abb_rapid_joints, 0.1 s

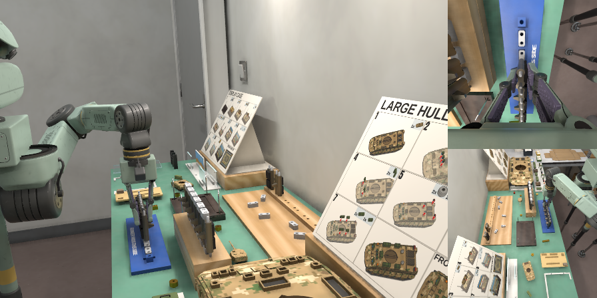R joints -85 105 60 145 57 94 25, 465 28 892, 0 0 -100, -100 1 0, 18. Torso joints 566. Base. Camera 422 -1002 1275, 24 95 -22, 96 -26 -6
MoveAbsJ [-84.7,104.8,60.2,144.7,57.1,94.2,25.4], vmax, fine, tool0;
g_MoveTo 18.4;
Set_torso [566.0];
Set_base [0.0,0.0,0.0];

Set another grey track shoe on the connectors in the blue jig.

MoveAbsJ [-84.7,104.5,61.0,145.1,58.0,93.8,25.3], vmax, fine, tool0;
g_MoveTo 0.0;
Set_base [-0.1,0.0,0.0];
